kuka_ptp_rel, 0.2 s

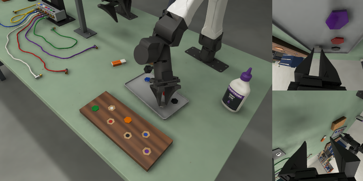R joints 36 -25 137 32 70 23, 228 -89 100, 26 60 -76, -39 78 48, 75. L joints -1 11 118 30 122 55, 416 364 21, 28 53 -80, -88 48 1, 22. Camera 783 636 545, -46 -52 -72, -75 66 2

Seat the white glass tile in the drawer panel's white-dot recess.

L: PTP_REL {A1 0.55, A2 -1.19, A3 -1.33, A4 -0.34, A5 -0.78, A6 -2.90}
L: GRIP(18.3)
